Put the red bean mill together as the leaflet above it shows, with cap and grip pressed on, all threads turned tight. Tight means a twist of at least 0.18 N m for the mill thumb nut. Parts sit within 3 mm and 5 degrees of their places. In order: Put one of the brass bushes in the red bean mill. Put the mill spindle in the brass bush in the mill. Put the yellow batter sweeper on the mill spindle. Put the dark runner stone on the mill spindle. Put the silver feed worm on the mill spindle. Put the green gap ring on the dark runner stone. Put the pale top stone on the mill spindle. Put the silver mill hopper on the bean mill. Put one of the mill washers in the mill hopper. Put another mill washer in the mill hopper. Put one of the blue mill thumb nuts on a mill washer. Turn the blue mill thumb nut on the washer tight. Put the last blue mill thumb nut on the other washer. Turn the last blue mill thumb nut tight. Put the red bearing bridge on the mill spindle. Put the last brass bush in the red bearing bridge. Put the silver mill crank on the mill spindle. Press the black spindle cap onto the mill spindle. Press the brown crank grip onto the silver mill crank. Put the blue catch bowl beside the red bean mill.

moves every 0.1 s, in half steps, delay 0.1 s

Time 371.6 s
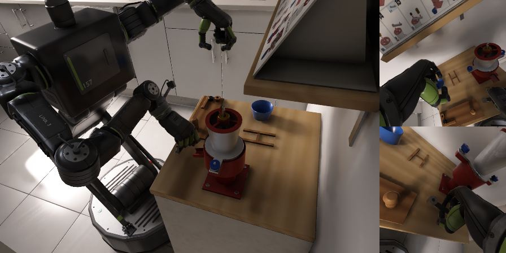C543 R480657404503600498586497450004t518533606i519559608m506544563r490541557l478541552e423610349 L509591431494598484407500536015t517474607i517432608m506456574r490460566l479461559e505564520

R504390474500494500500m500501499r500501499e498408472
R507390470500494500500e490418473
R509394467500494500500e485430477
R514396461500496500500e483440480
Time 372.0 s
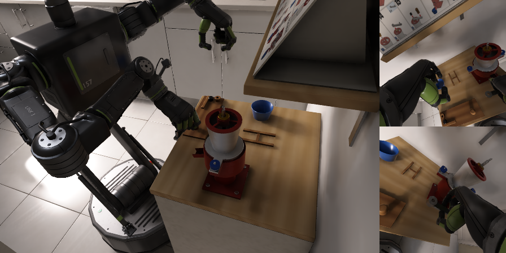C543 R482634398503600498589497454004t518533606i519559608m506545562r490542556l478542551e423593343 L509591431494598484407500536015t517474607i517432608m506456574r490460566l479461559e505564520

R516398457500496500500
R525402452500494500500
R535410446500494500500
R544418440500494500500
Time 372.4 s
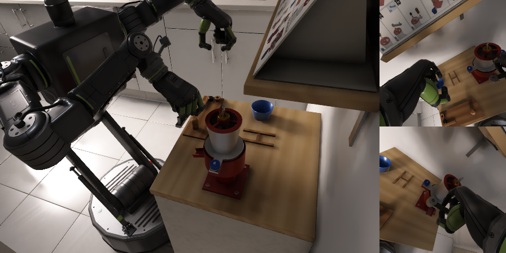C543 R487613389503600498591497458004t518533606i519559608m506545562r490542556l478542551e419581339 L509591431494598484407500536015t517474607i517432608m506456574r490460566l479461559e505564520

R550428435
R555436431501496498500
R558442434501496498500
R551456443498496499500
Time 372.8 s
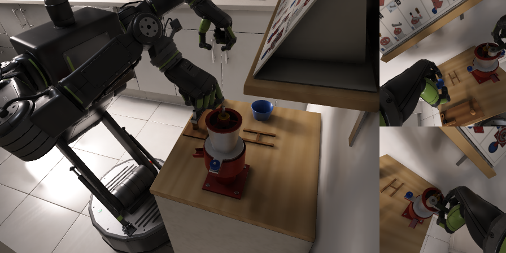C543 R498598375503600499592497461004t518533606i519559608m506545562r490542556l478542551e417574339 L509591431494598484407500536015t517474607i517432608m506456574r490460566l479461559e505564520

R539474457
R520500475498498499500
R507518490
R498518496
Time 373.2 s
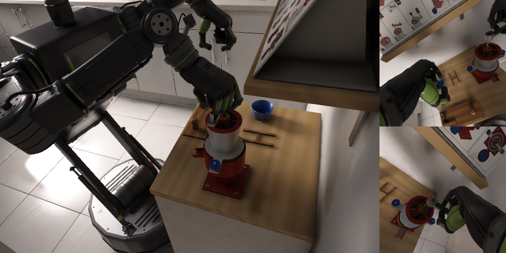C543 R506595368502600499593497463004t518533606i519559608m506545562r490542556l478542551e419571341 L509591431494598484407500536015t517474607i517432608m506456574r490460566l479461559e505564520

R497508498
R497500500
hold
hold
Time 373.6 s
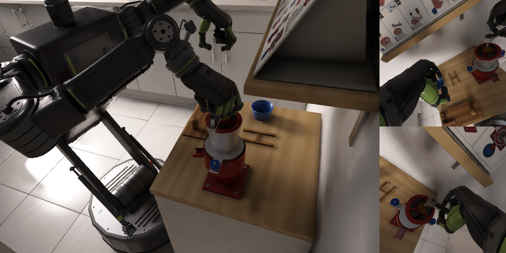C543 R506597367503600499593497463004t518533606i519559608m506545562r490542556l478542551e418573340 L509591431494598484407500536015t517474607i517432608m506456574r490460566l479461559e505564520

hold
hold
R494498501501502498500
R493498502501506496500
R493500502501508496500
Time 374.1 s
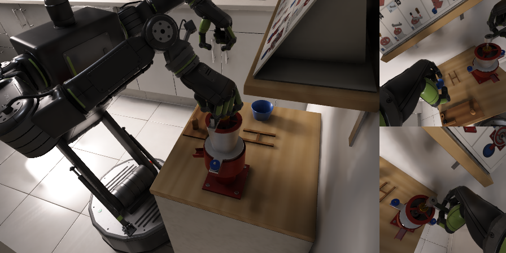C543 R506598367504600499592496462004t518533606i519559608m506545562r490542556l478542551e418573340 L509591431494598484407500536015t517474607i517432608m506456574r490460566l479461559e505564520

R493500502500508497500
R492500504500508497500e503508502
R494498505501506496500
R495498504502506497500
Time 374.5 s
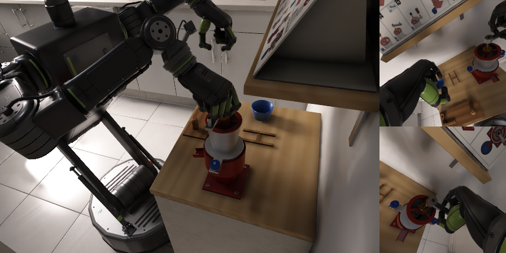C543 R505598368506600499590494456004t518533606i519559608m506545562r490542556l478542551e418574340 L509591431494598484407500536015t517474607i517432608m506456574r490460566l479461559e505564520

R493496502501506498500
hold
hold
hold
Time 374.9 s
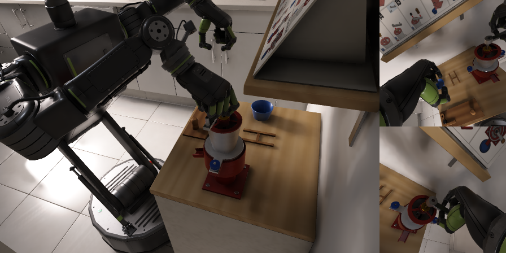C543 R505598369507600499588493454004t518533606i519559608m506545562r490542556l478542551e418574340 L509591431494598484407500536015t517474607i517432608m506456574r490460566l479461559e505565520

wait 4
R497502498500502500500t501508495i501489494m500500501r500501500
R497508498500504503500t501510494i501488493
R497514498t501512494i502486493
R497514500
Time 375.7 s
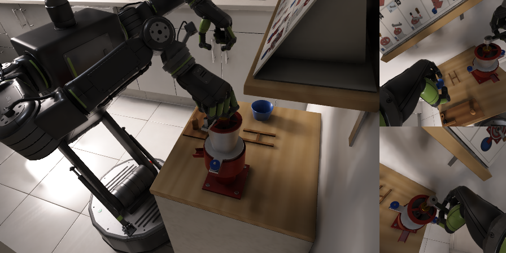C543 R505599369506600499588494452005t518533606i518559608m506545563r490543556l478542551e418575340 L509591431494598484407500536015t517474607i517432608m506456574r490460566l479461559e505565520

R498508499498496499500i503486492
R500504497498492499500
R500502497500492500500
R498500499500498500500
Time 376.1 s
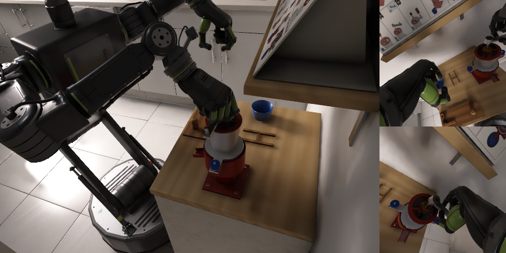C543 R505602368506600499589494455004t518532607i518559609m506545563r490543556l478542551e418576340 L509591431494598484407500536015t517474607i517432608m506456574r490460566l479461559e505565520

R496498502500504500500
R492498504500510500500
R490498503500512500500
R492498501500512500500
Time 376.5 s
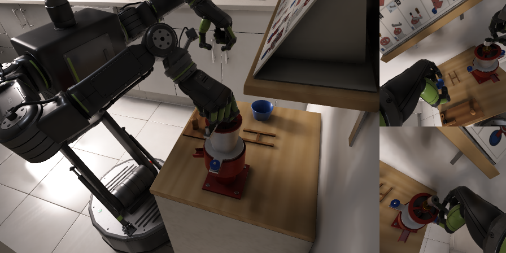C543 R505603369506600499588495453004t518532607i518559609m506545563r490543556l478542551e418576340 L509591431494598484407500536015t517474607i517432608m506456574r490460566l479461559e505565520

R494498501
R496500499
R500500497500496500500
R501500496500492500500
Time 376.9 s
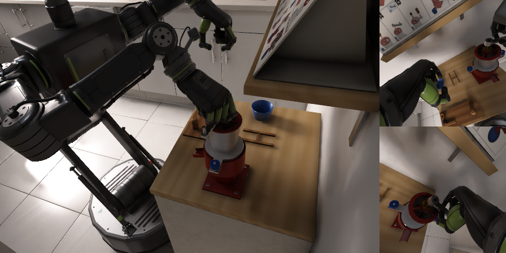C543 R504603369505600499585495448004t518532607i518559609m506545563r490543556l478542551e419576340 L509591431494598484407500536015t517474607i517432608m506456574r490460566l479461559e505565520

R500498497500492500500
R497496500
hold
R497496500
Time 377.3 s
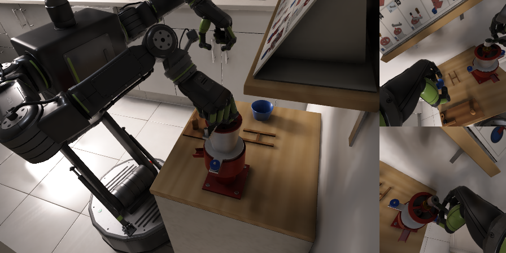C543 R505603368505600499588495452004t518532607i518559609m506545563r490543556l478542551e418576340 L509591431494598484407500536015t517474607i517432608m506456574r490460566l479461559e505565520

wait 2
R497496500497500500500
R497494500493498502500
R497492500492498504500
R499492502492498504500
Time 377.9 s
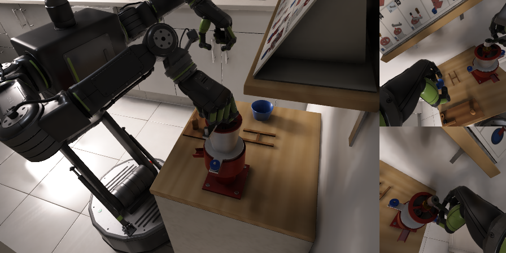C543 R505603368504600497588494453004t518532607i518559609m506545563r490543556l478542551e419576340 L509591431494598484407500536015t517474607i517432608m506456574r490460566l479461559e505565520

R498494499492498504500
R498494499492498504500
R497494500493498502500
R497492500493498502500
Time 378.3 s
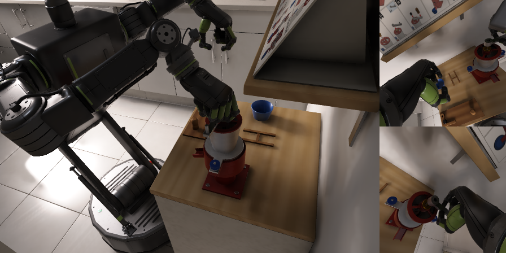C543 R505602368501600491589495454004t518532607i518559609m506545563r490543556l478542551e420574342 L509591431494598484407500536015t517474607i517432608m506456574r490460566l479461559e505565520

R497492500492498504500
R500494500493496502500
R501498498496488502500
R504500495499484502500
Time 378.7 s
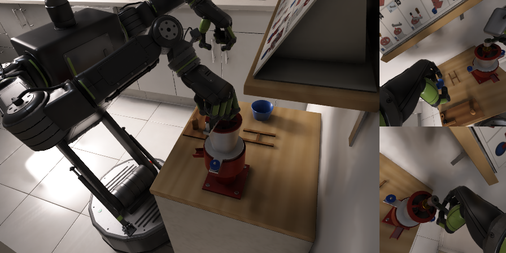C543 R505601368499599485590494456004t518532607i518559609m506545563r490543556l478542551e421572343 L509591431494598484407500536015t517474607i517432608m506456574r490460566l479461559e505565520

R500498497500496500500
R493498502501514498500
R490498507501522498500
R490498507500520500500
